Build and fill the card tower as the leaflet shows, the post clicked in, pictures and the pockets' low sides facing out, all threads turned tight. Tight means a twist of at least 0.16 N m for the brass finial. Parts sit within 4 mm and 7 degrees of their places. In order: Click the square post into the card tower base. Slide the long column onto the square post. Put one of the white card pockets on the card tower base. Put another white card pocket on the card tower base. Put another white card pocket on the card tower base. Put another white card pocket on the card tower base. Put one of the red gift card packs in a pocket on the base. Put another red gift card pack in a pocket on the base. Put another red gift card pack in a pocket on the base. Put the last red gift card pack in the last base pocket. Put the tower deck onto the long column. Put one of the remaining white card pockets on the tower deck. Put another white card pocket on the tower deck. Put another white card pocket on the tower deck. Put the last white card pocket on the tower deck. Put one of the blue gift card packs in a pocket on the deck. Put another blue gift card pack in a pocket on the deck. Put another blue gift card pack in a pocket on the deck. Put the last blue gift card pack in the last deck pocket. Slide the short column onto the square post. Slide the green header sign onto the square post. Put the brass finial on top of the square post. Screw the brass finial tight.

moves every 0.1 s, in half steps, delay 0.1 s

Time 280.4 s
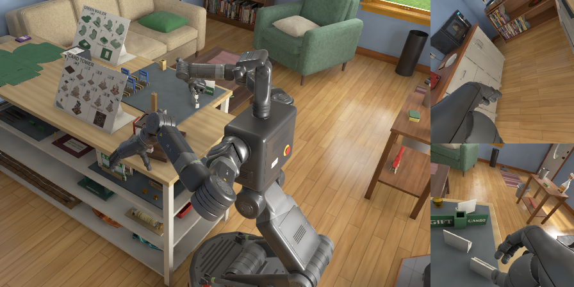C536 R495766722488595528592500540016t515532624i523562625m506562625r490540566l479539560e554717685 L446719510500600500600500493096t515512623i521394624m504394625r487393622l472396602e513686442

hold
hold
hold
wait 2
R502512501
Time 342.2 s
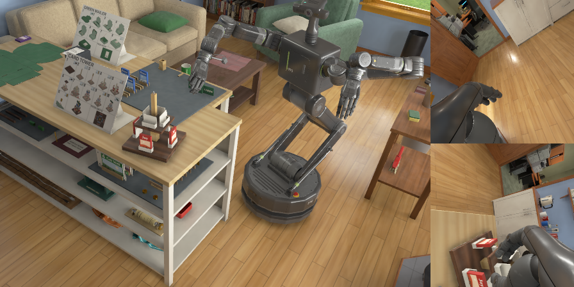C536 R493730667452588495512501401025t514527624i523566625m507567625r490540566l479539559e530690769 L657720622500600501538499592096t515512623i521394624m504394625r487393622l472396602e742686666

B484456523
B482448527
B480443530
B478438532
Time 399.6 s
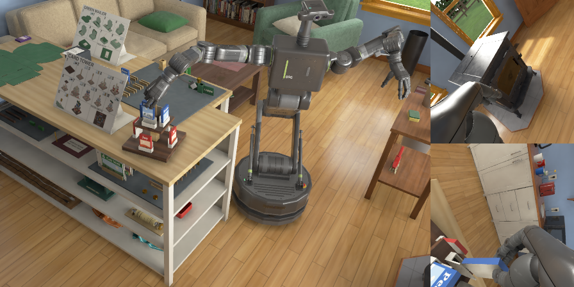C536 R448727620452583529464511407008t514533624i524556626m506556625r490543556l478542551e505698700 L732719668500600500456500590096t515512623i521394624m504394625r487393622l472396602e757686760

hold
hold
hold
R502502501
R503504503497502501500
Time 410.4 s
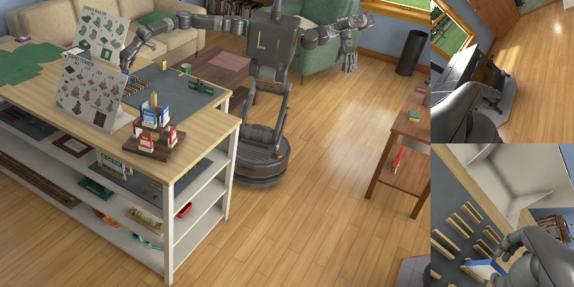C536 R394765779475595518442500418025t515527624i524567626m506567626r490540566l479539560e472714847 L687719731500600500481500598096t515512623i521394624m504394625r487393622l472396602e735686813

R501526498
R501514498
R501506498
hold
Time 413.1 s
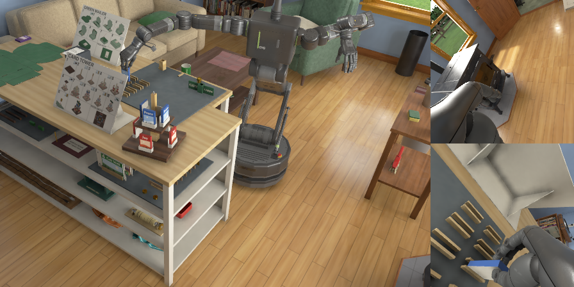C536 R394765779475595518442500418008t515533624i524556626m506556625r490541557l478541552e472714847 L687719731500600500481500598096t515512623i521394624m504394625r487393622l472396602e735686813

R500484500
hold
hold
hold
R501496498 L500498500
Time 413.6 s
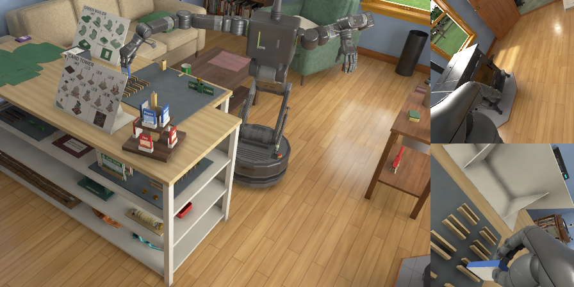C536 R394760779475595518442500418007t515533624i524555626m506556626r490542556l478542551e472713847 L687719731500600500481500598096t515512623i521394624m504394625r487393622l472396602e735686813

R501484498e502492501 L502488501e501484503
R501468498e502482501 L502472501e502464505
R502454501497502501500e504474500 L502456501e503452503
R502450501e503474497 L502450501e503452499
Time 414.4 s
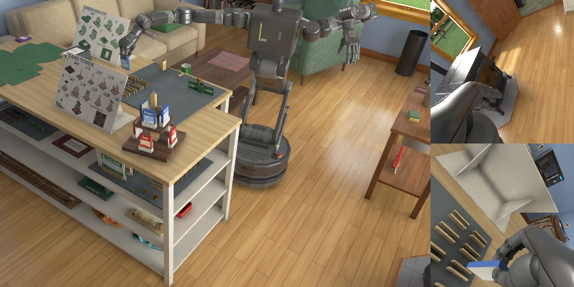C536 R394747779475595517442500419007t515533624i524555626m506556626r490542556l478542551e473706846 L687706732500600500481500598096t515512623i521394624m504394625r487393622l472396602e736674813

R501462498e503468495 L501462498e503456497
R501464498e503468495 L499464497e503458497
R501466498e503470495 L499466497e503460497
R500466500e503472493 L501468498e503460497
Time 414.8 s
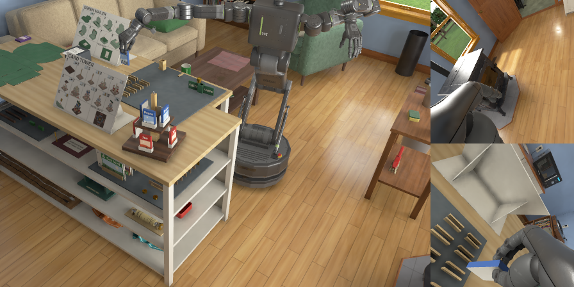C536 R394738779475595518442500419007t515533624i524555626m506556626r490542556l478542551e473700845 L687697731500600500481500598096t515512623i521394624m504394625r487393622l472396602e736665812

R500464500e503470493 L501464498e503456497
R501464498e504470491 L501464498e503454497
R501470498e504472491 L499470497e503454497
R501484498t503513496i499493498m499494497r500501499e504488491 L499486497e502470501
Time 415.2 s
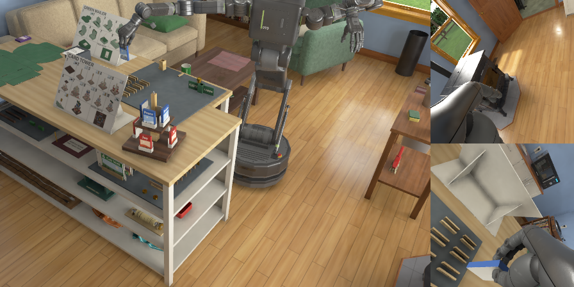C536 R394731779475595517442500419007t515533624i524555626m506556626r490542556l478542551e474694844 L687689731500600500481500598096t515512623i521394624m504394625r487393622l472396602e737657812

R501498498502500501500e503502495 Le501490498
hold
hold
hold
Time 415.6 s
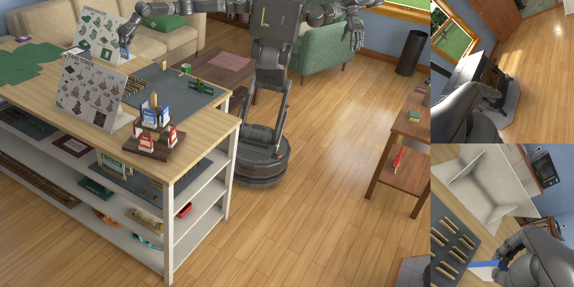C536 R394730779475595518442500419007t515533624i525555626m506556625r490543555l478542551e475693843 L687688731500600500481500598096t515512623i521394624m504394625r487393622l472396602e737653811

hold
hold
B502503497
B505508492
B508514485
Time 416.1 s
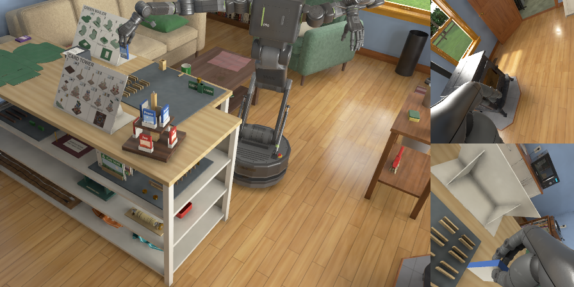C536 R394730779475595518441500419007t515533624i525555626m506556625r490543555l478542551e475693843 L687688730500600500482500598096t515512623i521394624m504394625r487393622l472396602e737653811

B511519480
R503500497500500500500 B514524474
R501500498 B517529469
B520533464
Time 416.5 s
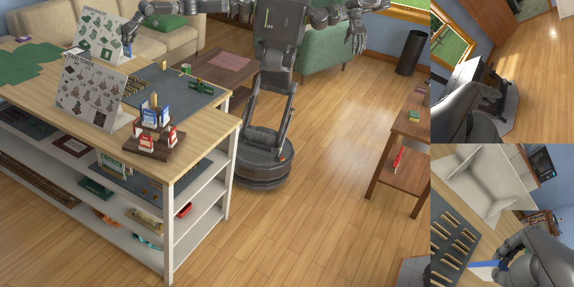C536 R397730784476595519437500422007t515533624i525555626m506556625r490543555l478542551e481693844 L687688720500600500487500599096t515512623i521394624m504394625r487393622l472396602e742653797

R502500496 B523538459
B526541455
B528546450
B531549446
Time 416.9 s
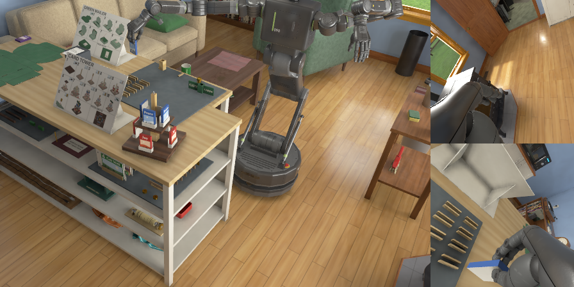C536 R405729797479595522428500431007t515533624i525555626m506556625r490543555l478542551e494693845 L684688695500600500500500600096t515512623i521394624m504394625r487393622l472396602e748653768

B534553441
B536556438
B537558436
B539561433
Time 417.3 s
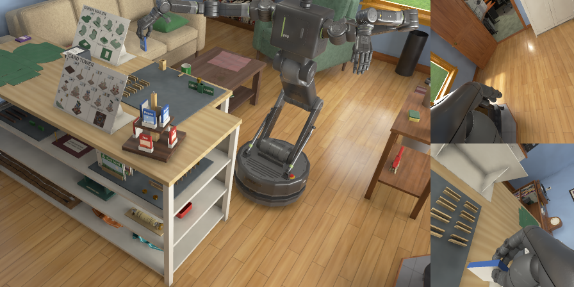C536 R418730811483595526417500444007t515533624i525555626m506556625r490543555l478542551e513693843 L675688663500600500517500599096t515512623i521394624m504394625r487393622l472396602e750653726

B540562431
B541563430
B542565429
Rt501513496i497492497m500495498 B542565429
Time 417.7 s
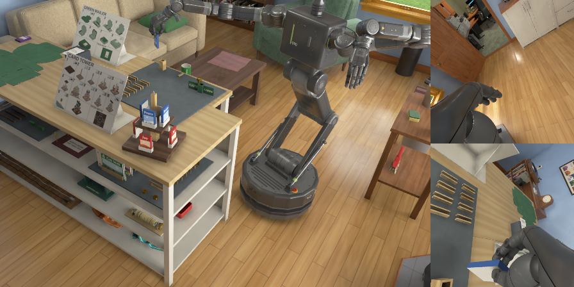C536 R435729824488595528407500462007t515533624i525555626m506556625r490543555l478542551e535693837 L658688628500600500536500593096t515512623i521394624m504394625r487393622l472396602e745653676

B542565428
B543565427
B542563429
L498502499 B541562431
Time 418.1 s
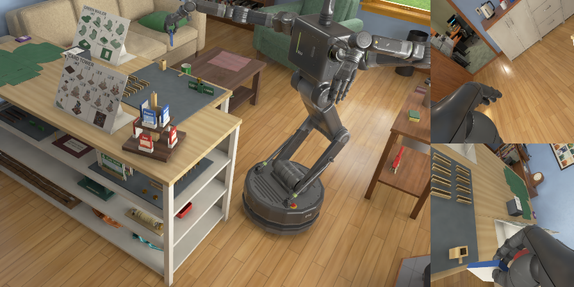C536 R456729834495595530402500482007t515533624i524555626m506556626r490543555l478542551e556693826 L633688596500600500555500584096t515512623i521394624m504394625r487393622l472396602e728653624

B539561433
B538559435
B536557437
B535555439
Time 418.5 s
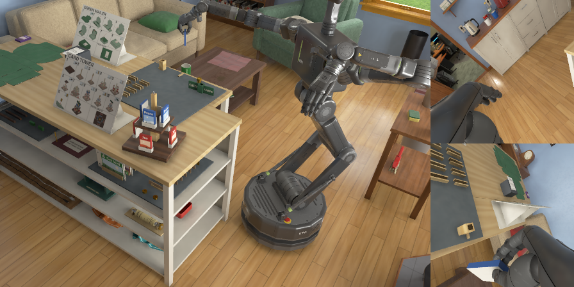C536 R477729839500595531400500501007t514533624i524555626m506556626r490543555l478542551e573693812 L605688571500600500570500571096t515512623i521394624m504394625r487393622l472396602e703653581

B533552443
B530547448
B527544452
B525540456
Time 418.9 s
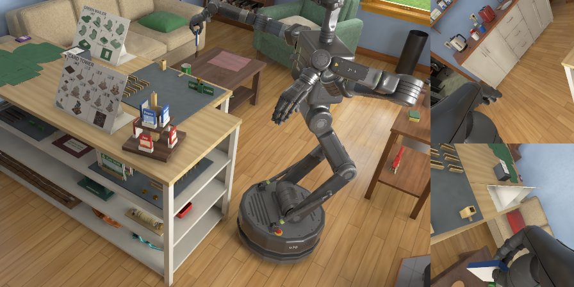C536 R494729840506595530402500517007t514533624i524555626m506556626r490543555l478542551e586693797 L577688555500600500581500559096t515512623i521394624m504394625r487393622l472396602e675653548

B522536461
B519531466
B516527471
B513522476
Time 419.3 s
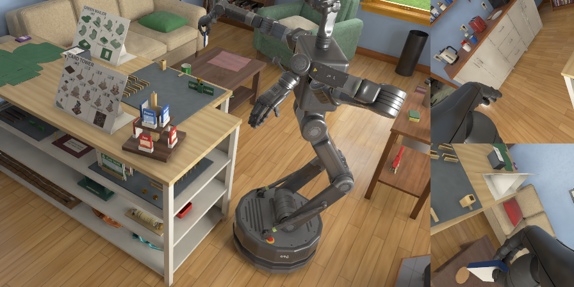C536 R506729839509595530404500528007t514533624i524555626m506556626r490543555l478542551e593693786 L557688547500600500587500550096t515512623i521394624m504394625r487393622l472396602e652653528

B509516482
B506511488
B503506494
B502504498
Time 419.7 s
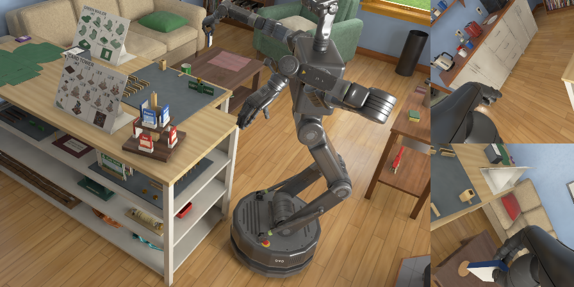C536 R511729839510595529406500533007t514533624i524555626m506556626r490543555l478542551e596693781 L549688544500600500589500546096t515512623i521394624m504394625r487393622l472396602e641653520

B502505498
B504511495
B506518492
B509525490
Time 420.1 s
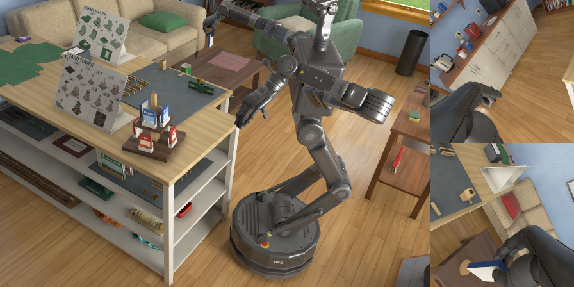C536 R512730838510595529406500533007t514533624i524555626m506556626r490543555l478542551e596693778 L547688544500600500589500545096t515512623i521394624m504394625r487393622l472396602e638653517

B511530488
B513535486
B514540483
B516545481
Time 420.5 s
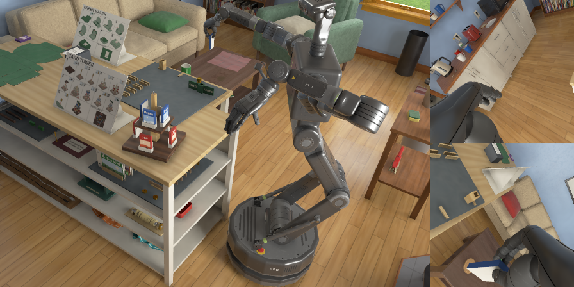C536 R514730829512595529407500537007t514533624i524555626m506556626r490543555l478542551e596693768 L537688533500600500591500542096t515512623i521394624m504394625r487393622l472396602e629653505

B518550479
B520554477
B521557476
B523562474
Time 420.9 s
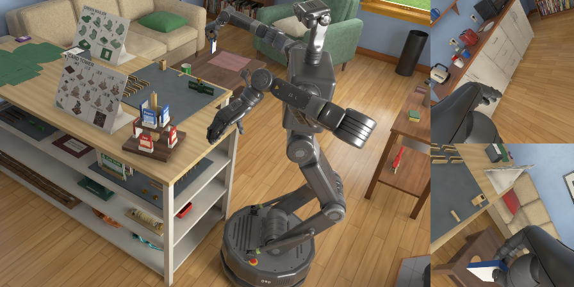C536 R516729814513595528410500543007t514533624i524555626m506556626r490543555l478542551e594693749 L521688518500600500593500536096t515512623i521394624m504394625r487393622l472396602e612653485

Rt503512496i499493497m500494497 B524564473
B525567471
B526568471
B527570470
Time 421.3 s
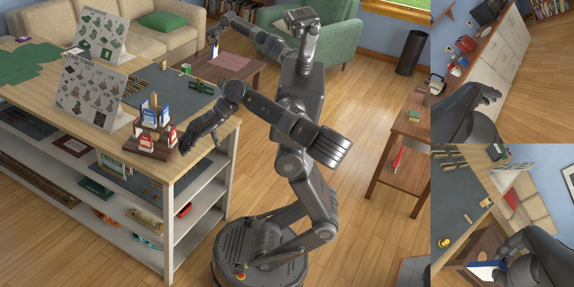C536 R518729799515595527413500549007t515533624i524555626m506556625r490543555l478542551e591693726 L502688502500600500596500529096t515512623i521394624m504394625r487393622l472396602e588653461

B527572470
B527572470
B527573470
B527572469
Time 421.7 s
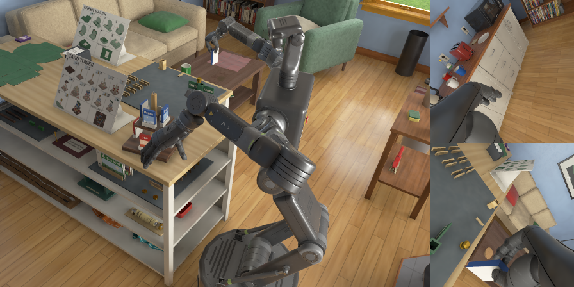C536 R517730776518595525418500557007t515533624i524555626m506556625r490543555l478542551e584693700 L473688483500600500598500520096t515512623i521394624m504394625r487393622l472396602e558653436

B526571470
B526569471
B526567471
B525565472
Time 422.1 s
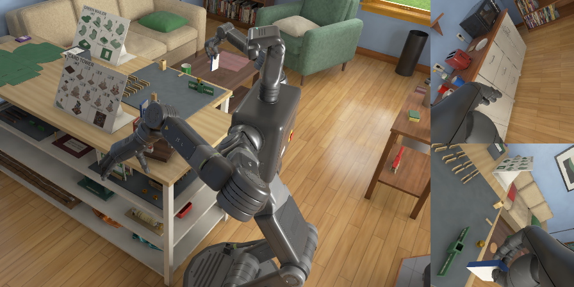C536 R516729756520595524423500564007t515533624i524555626m506556625r490543555l478542551e576693674 L447688467500600500599500511096t515512623i521394624m504394625r487393622l472396602e527653414

B523563473
B522559476
B520556477
B519552478
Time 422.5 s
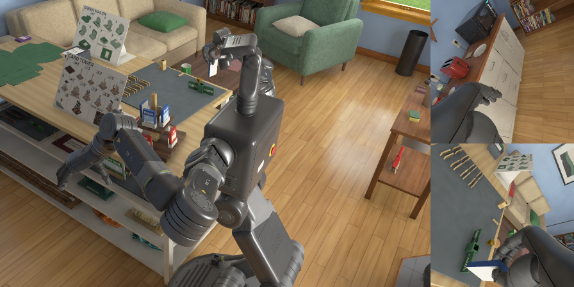C536 R514729740522595523428500569007t515533624i524555626m506556625r490543555l478542551e567693652 L425688457500600500600500505096t515512623i521394624m504394625r487393622l472396602e498653397

B517547480
B515541482
B514537484
B512532486
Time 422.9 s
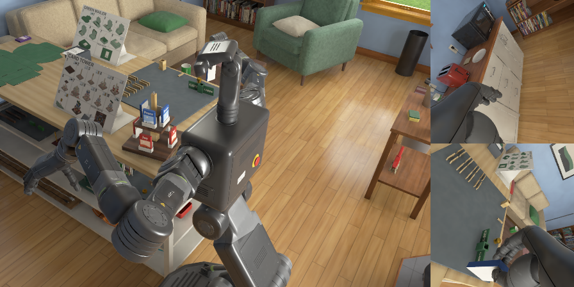C536 R511729726523595521432500574007t515533624i524555626m506556625r490543555l478542551e558693636 L403688449500600500600500498096t515512623i521394624m504394625r487393622l472396602e474653385

B510526489
B507520492
B505514494
B502509497
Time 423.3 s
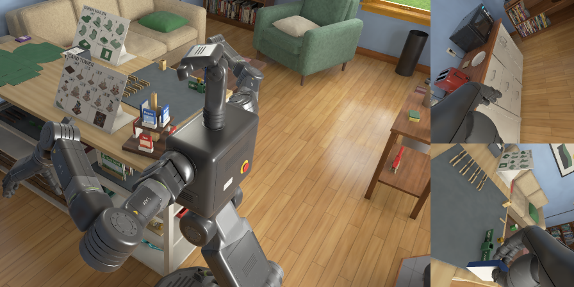C536 R509729720524595520435500576007t515533624i524555626m506556625r490543555l478542551e553693627 L393688446500600500600500495096t515512623i521394624m504394625r487393622l472396602e461653379

hold
hold
hold
hold
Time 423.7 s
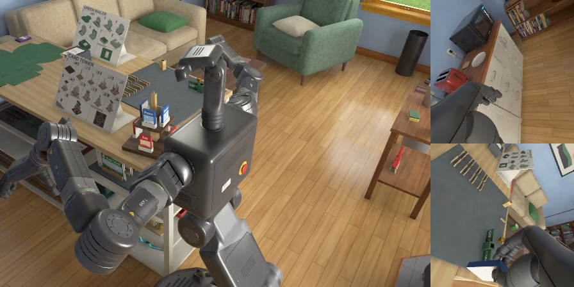C536 R509729719524595520435500576007t515533624i524555626m506556625r490543555l478542551e552693625 L392688446500600500600500495096t515512623i521394624m504394625r487393622l472396602e458653378

hold
hold
hold
hold
R488502488500506500500
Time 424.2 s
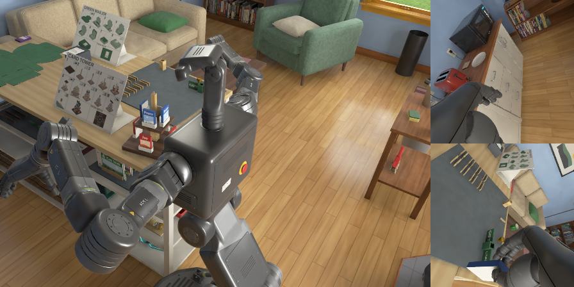C536 R509729719524595520435500576007t515533624i524555626m506556625r490543555l478542551e552693625 L392688446500600500600500495096t515512623i521394624m504394625r487393622l472396602e458653378

R476500476499512497500
R459500459500520496500
R447500447500526496500
R435500435498532495500
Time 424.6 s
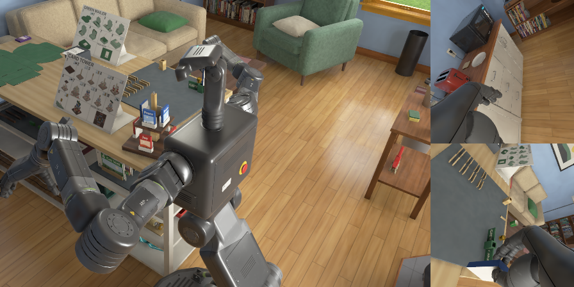C536 R505729715526595518441501581007t515533624i524555626m506556625r490543555l478542551e553694625 L392688446500600500600500495096t515512623i521394624m504394625r487393622l472396602e458653378

R430500428496536494500
R424500426496540494500
R424500426496540494500
R424498426495538496500
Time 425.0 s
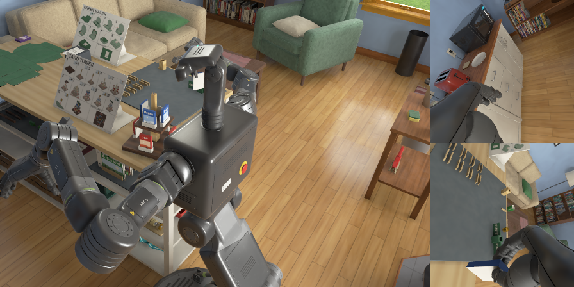C536 R492729701533594510461504592007t515533624i524555626m506556625r490543555l478542551e547696626 L392688446500600500600500495096t515512623i521394624m504394625r487393622l472396602e458653378

R427498425495538496500
R427498425495538496500e418502497
R429500425496538494500e413500493
R428500427495538496500e408496489
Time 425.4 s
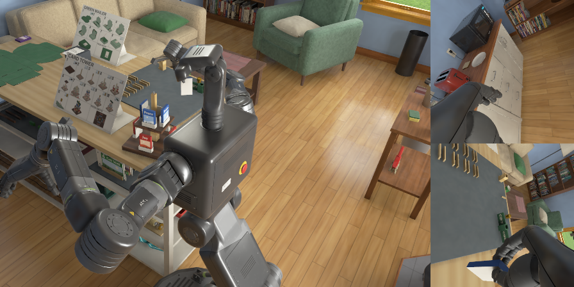C536 R478728685536593498487507599007t515533624i524555626m506556625r490543555l478542551e532698626 L392688446500600500600500495096t515512623i521394624m504394625r487393622l472396602e458653378

R428500427494538495500
R432500432493536497500
R437502436495532497500e428466484
R445502442496528498500e442438491
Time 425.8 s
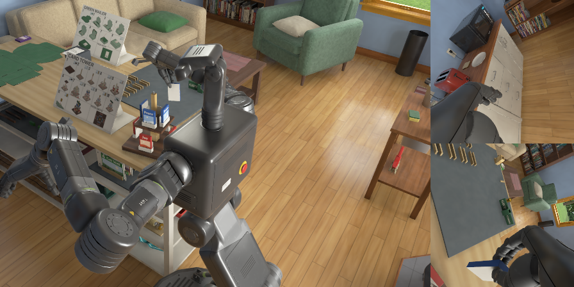C536 R463728670537592485513511599007t515533624i524555626m506556625r490543555l478542551e513697623 L392688446500600500600500495096t515512623i521394624m504394625r487393622l472396602e458653378

R450500446496528498500e444430488
R455498453496526498500e447442480
R466500464496520498500e454460481
R480500477498512499500e473478487
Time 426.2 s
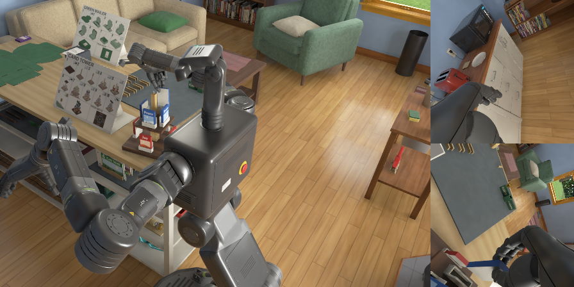C536 R453728659534591476532513594007t515533624i524555626m506556625r490543555l478542551e502686620 L392688446500600500600500495096t515512623i521394624m504394625r487393622l472396602e458653378

hold
hold
hold
hold
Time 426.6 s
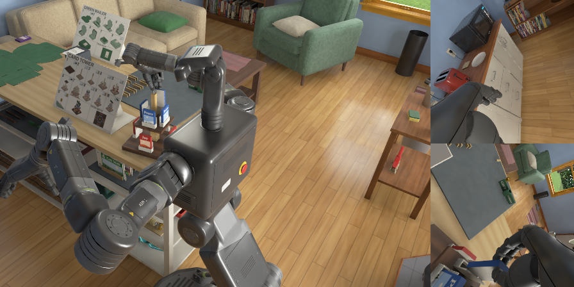C536 R450727656534590474537513592007t515533624i524555626m506556625r490543555l478542551e499683618 L392688446500600500600500495096t515512623i521394624m504394625r487393622l472396602e458653378

hold
R500502500
R499504497501500498500
R496508494503500493500
R495510491505500489500e478492490
R493510490506500487500t501512497i499494498e480488486
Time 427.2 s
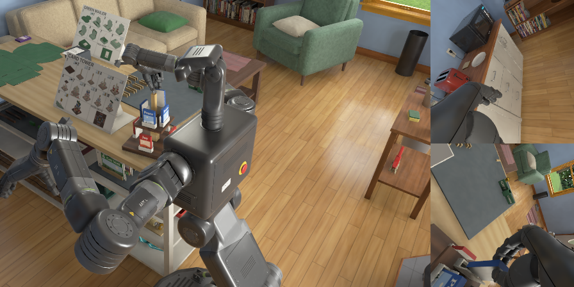C536 R450728655535590474537512592007t515533624i524555626m506556625r490543555l478542551e498683618 L392688446500600500600500495096t515512623i521394624m504394625r487393622l472396602e458653378

R497510492506500492500e488488492
R498512495e493500497
R501514498
R501516498
